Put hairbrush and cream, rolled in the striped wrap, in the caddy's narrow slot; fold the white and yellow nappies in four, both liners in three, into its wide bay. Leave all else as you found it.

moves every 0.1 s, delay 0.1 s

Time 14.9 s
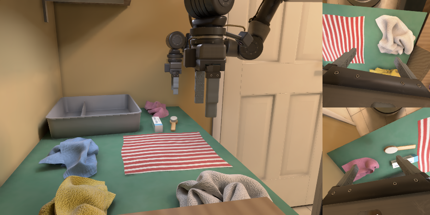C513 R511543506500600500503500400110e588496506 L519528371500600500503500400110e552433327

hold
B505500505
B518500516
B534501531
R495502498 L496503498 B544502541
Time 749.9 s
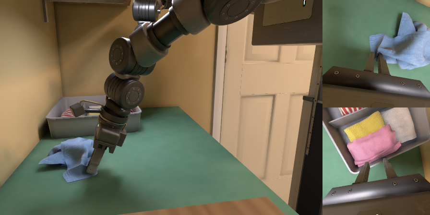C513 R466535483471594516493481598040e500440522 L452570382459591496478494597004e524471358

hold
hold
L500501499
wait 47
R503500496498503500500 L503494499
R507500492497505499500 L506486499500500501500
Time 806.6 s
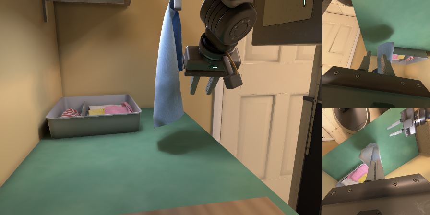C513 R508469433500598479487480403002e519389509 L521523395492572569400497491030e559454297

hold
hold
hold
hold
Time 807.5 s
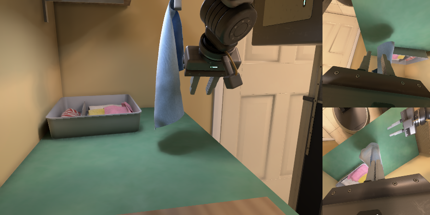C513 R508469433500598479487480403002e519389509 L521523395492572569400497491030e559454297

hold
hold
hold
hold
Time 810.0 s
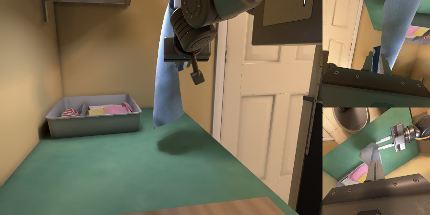C513 R508469433500598479487480403002e519389509 L512508423499538593400501499020e549464308

hold
hold
hold
hold
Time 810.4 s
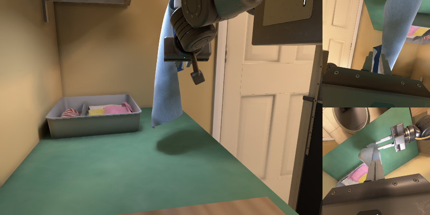C513 R508469433500598479487480403002e519389509 L512508423499538593400500499020e549464308

hold
L501501502501499500500
L501501504501498501500
L502502507500497501500
L502503509500496500500
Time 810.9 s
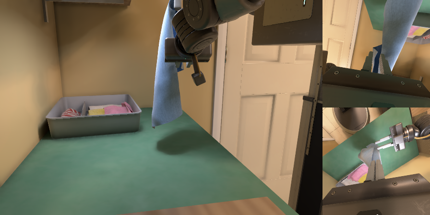C513 R508469433500598480487480403002e519389509 L512508423497537593400500497020e549465308

L502504510500496500500
L502504511500497500500
L501504510500498500500
L501504510
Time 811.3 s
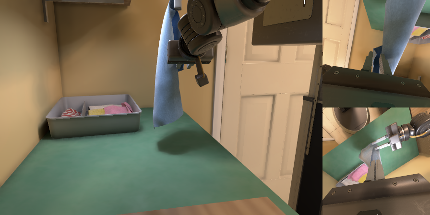C513 R508469433500598479487480403002e519389509 L513509427493537593400500493020e548468309

L501503508
L500502506
L500501503
hold
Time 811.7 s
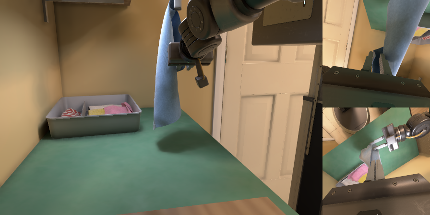C513 R508469433500598479487480403002e519389509 L513510430493537593400500492020e547469311

L500500500
hold
hold
hold
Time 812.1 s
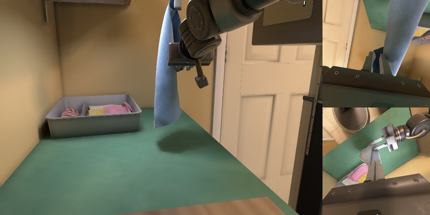C513 R508469433500598480487480403002e519389509 L513511430493537593400500492020e547470311

hold
hold
hold
hold
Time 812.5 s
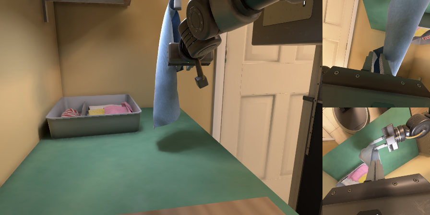C513 R508469433500598479487480403002e519389509 L513511430493537593400500492020e547470312

hold
hold
hold
L500500500500500500490
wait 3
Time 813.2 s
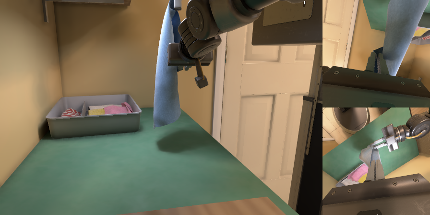C513 R508469433500598479487480403002e519389509 L513511430493537593400500492010e547470311

L501500501500500500490
hold
hold
hold
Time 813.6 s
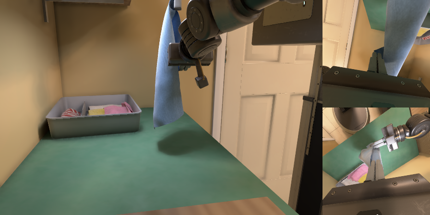C513 R508469433500598479487480403002e519389509 L513511431493537593400500492002e547470312

hold
hold
hold
hold
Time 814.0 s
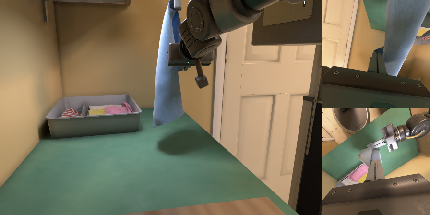C513 R508469433500598479487480403002e519389509 L513511431493537593400500492002e547470312

hold
hold
hold
hold
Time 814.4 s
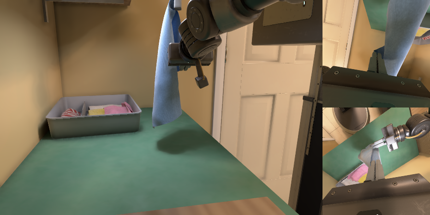C513 R508469433500598479487480403002e519389509 L513511431493537593400500492002e547470312

hold
hold
hold
hold
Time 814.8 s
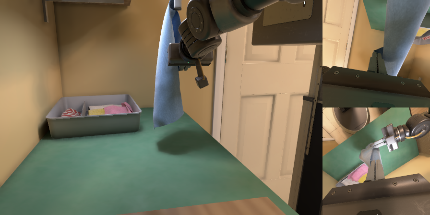C513 R508469433500598479487480403002e519389509 L513511431493537593400500492002e547470312

hold
hold
hold
hold
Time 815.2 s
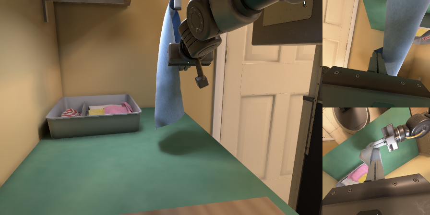C513 R508469433500598479487480403002e519389509 L513511431493537593400500492002e547470312

hold
hold
hold
hold
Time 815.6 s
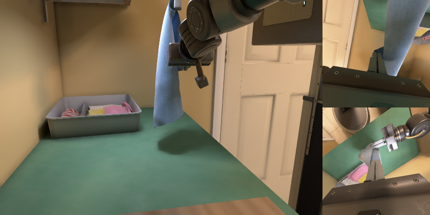C513 R508469433500598479487480403002e519389509 L513511431493537593400500492002e547470312

hold
hold
hold
hold
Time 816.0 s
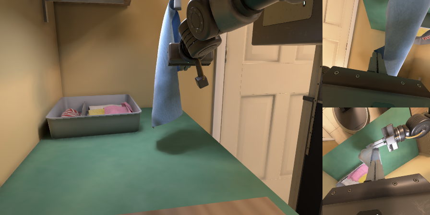C513 R508469433500598479487480403002e519389509 L513511431493537593400500492002e547470312

hold
hold
hold
hold
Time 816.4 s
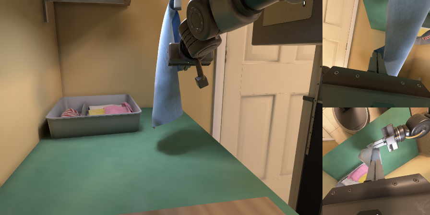C513 R508469433500598479487480403002e519389509 L513511431493537593400500492002e547470312

hold
hold
hold
hold
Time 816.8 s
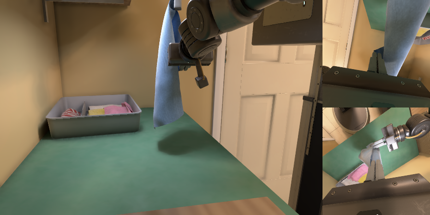C513 R508469433500598479487480403002e519389509 L513511431493537593400500492002e547470312

hold
hold
hold
hold
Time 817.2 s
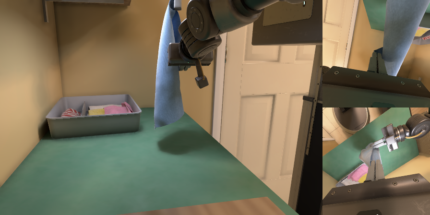C513 R508469433500598479487480403002e519389509 L513511431493537593400500492002e547470312

hold
R500500500500503500500 L500499499
R500500501499508499500
R500500502499513498500 L499499498499499501500
R499500503499517498500 L499499498
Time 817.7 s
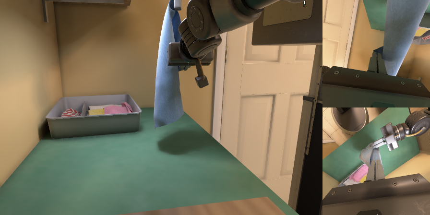C513 R508469433499598479480479404002e519389509 L513510430493537593400500492002e547469311

R499501503500519498500 L499499498498499500500
R499501503500520498500e501499502 L500499498
R499500503499520497500 L500499498498499500500
R499500503499521497500 L500499497
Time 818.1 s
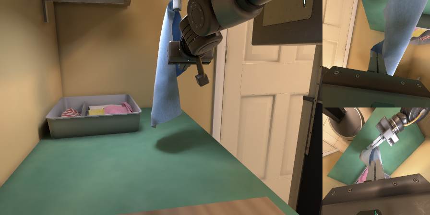C513 R508469434497598479456480412002e518390511 L512510429491539592400500491002e547468311

R499500503499520497500 L500498498498499501500
R499501503499520498500 L500498498
R499501503499520498500 L500499498
R500501503500520497500 L499499497499499500500
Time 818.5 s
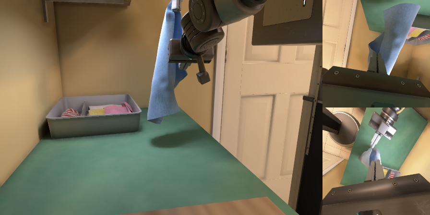C513 R507469436494598479434480428002e518390512 L512510429490541591401498490002e547467310

R499500503500520497500 L499499498498499500500
R499500503500520497500 L499498498
R499500503499520498500 L500499498498500501500
R499500503499520498500 L500499498498499501500
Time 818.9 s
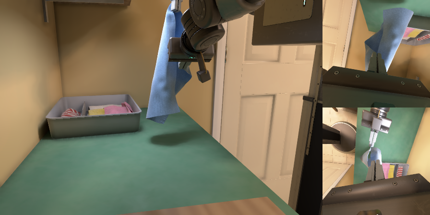C513 R507470437493598480416483448002e518391512 L512509428489543590401498489002e547466310

R499500503499520498500e502498501 L500499498
R500501504499521497500 L500499497499499500500
R500501504499521497500 L499498497499499500500
R499500503500520497500 L499498497498499500500
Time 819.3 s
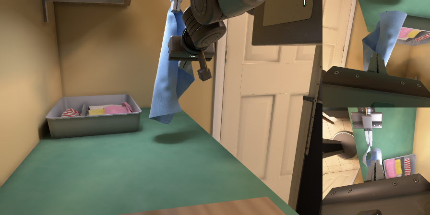C513 R507470438490598481405486474002e518391513 L512509427488544589401497488002e547465309

R499500503500520497500
R499501503499520498500 L499499498498499500500
R499501504499520498500 L499499498498499501500
R499501505499520498500 L499498498498499501500
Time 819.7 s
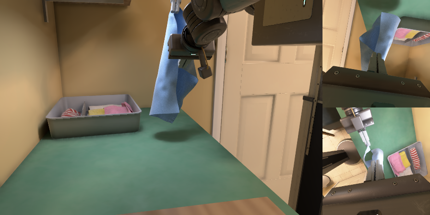C513 R506470439489598483401489500002e518391512 L511508426487546588401497487002e547464309

R499501505498520498500 L500497498498499501500
R499502505498520498500 L499497498497499501500
R498503505498520498500 L499497498497499501500
R498503505498520498500e499501504 L499497498497499500500
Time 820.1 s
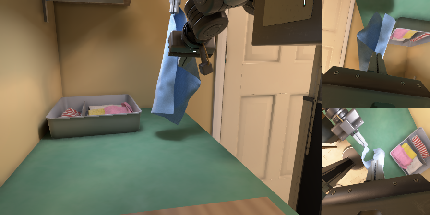C513 R506471441487598484404492527002e517392513 L511507425485549586401495485002e547462309

R498503505497520498500e500500505 L499496498497499500500
R498502505497520498500 L499496498497499501500
R499502506497520498500 L499497499497499501500
R499503506498520498500 L499497499497498501500
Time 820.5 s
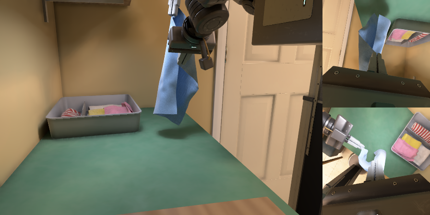C513 R505472443486598484415496552002e517392515 L511506424484552584401494484002e546459309

R499503506498520498500 L499497499497498501500
R498503505498520499500 L499496498497499501500
R498502505498520499500 L499496498497499501500e497488502
R498502506498520498500 L499496498497499501500
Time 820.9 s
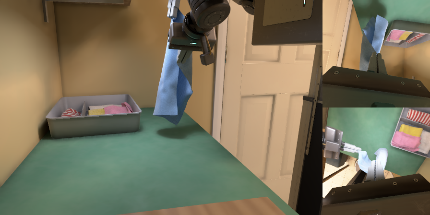C513 R504473445483597485434500575002e516394516 L510505423481556581402492483002e545455309

R498502506497520498500 L499497498496499501500
R499503506497520498500 L498497499497499500500
R499503506497520498500 L498497499497499500500
R499503506498520498500 L499496498497499501500
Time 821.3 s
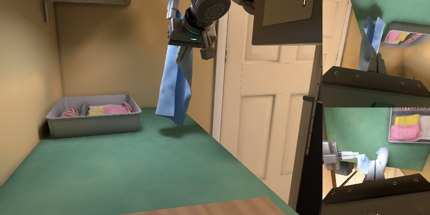C513 R504474447482597486453504588002e516395517 L510504423480559579402491482002e545452310

R498502506498520498500e502498501 L499496498497499501500
R498502506498520498500e505493500 L499496498497498501500
R499502506498520498500e507490501 L499496498497498501500
R499503506498520499500e505493501 L499496499497498501500
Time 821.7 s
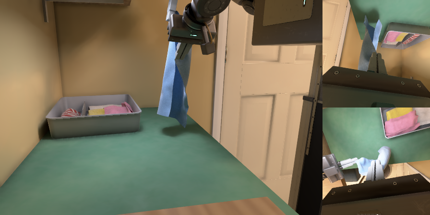C513 R503475450482598488479508597002e516394518 L509502422478562576403489480002e544449311

R498503506497520499500e502498502 L499496499496499501500
R498503506496520499500 L498494500496499501500
R497504507496520499500 L498492500496499501500
R497505508496520499500 L498492501496498501500
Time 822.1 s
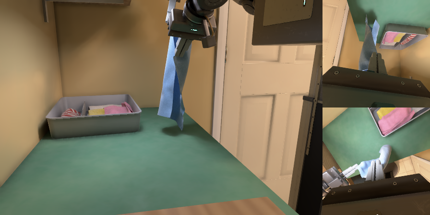C513 R502476452480597489506512599002e517393519 L508500422476565572403487479002e543445312

R497504508497520499500 L498492501496498501500
R498504508497520499500 L498492502496498501500
R498505508496520499500 L498491502496499501500
R497505508496520499500 L498491501496499501500
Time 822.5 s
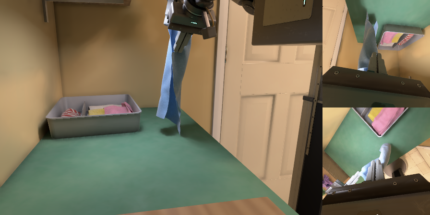C513 R501478455478597490532517593002e517394521 L508497422474568568404485478002e541440315

R497504508496520499500 L498491501496498501500
R497504508496520499500e501501504 L498491502496498501500
R498504508496520499500 L498491502496498501500
R498504508496520500500 L498491501496499501500
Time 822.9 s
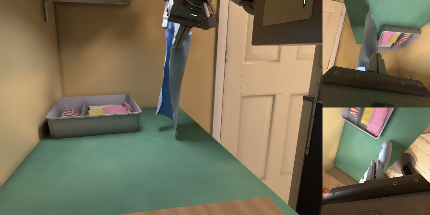C513 R500480458477597491556521580002e516396523 L507494423472571564404483477002e539434318

R498504507496520500500 L498491501496498501500
R497505507497519499500 L498492501496498501500
R497505508497519499500e502497502 L498491501496498501500
R497504508496520499500e506492502 L498491501496499501500
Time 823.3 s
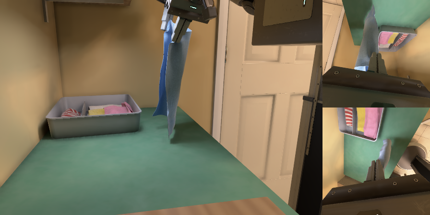C513 R498482461476597492577524560002e516397525 L506490423469575559405480476002e538427322

R498504508496520499500e505493502 L498491502496499502500
R498504508496520499500e502499503 L499492501496498502500
R497505508496520499500 L498491501496498501500
R497505508496520499500 L498492501496498501500
